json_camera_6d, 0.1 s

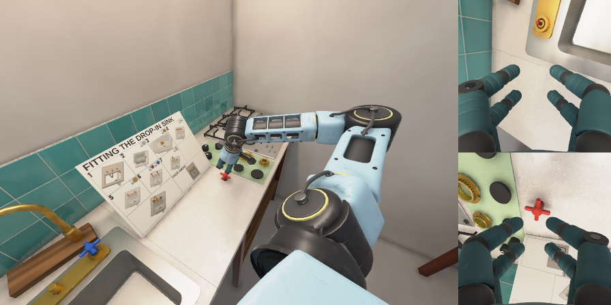R -3 47 681, -12 50 86, -50 72 -49, 25, tips 19 -21 131, 19 21 131, -19 21 131, -19 -21 131. L -473 352 203, -38 55 74, 86 51 7, 34, tips 18 25 131, 19 -25 131, -19 -25 131, -19 25 131. Base. Head -54 38. Camera 1459, 0 -79 -61
{"right": {"position": [-0.003, 0.047, 0.681], "rotation": [0.861, 0.483, -0.162, -0.496, 0.720, -0.486], "gripper": 0.025, "thumb": [0.019, -0.021, 0.131], "index": [0.019, 0.021, 0.131], "middle": [-0.019, 0.021, 0.131], "ring": [-0.019, -0.021, 0.131]}, "left": {"position": [-0.473, 0.352, 0.203], "rotation": [0.336, -0.662, 0.670, 0.860, 0.505, 0.068], "gripper": 0.034, "thumb": [0.018, 0.025, 0.131], "index": [0.019, -0.025, 0.131], "middle": [-0.019, -0.025, 0.131], "ring": [-0.019, 0.025, 0.131]}, "base": [0.000, 0.000, 0.000], "head": [-0.943, 0.656]}

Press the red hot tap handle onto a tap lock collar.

{"right": {"position": [-0.006, 0.050, 0.693], "rotation": [0.854, 0.471, -0.223, -0.513, 0.683, -0.520], "gripper": 0.015, "thumb": [0.019, -0.016, 0.130], "index": [0.019, 0.012, 0.129], "middle": [-0.019, 0.013, 0.129], "ring": [-0.019, -0.012, 0.129]}, "left": {"position": [-0.473, 0.352, 0.203], "rotation": [0.336, -0.663, 0.669, 0.860, 0.505, 0.069], "gripper": 0.034, "thumb": [0.019, 0.025, 0.132], "index": [0.019, -0.025, 0.131], "middle": [-0.019, -0.025, 0.131], "ring": [-0.019, 0.025, 0.131]}, "base": [0.000, 0.000, 0.000], "head": [-0.940, 0.656]}
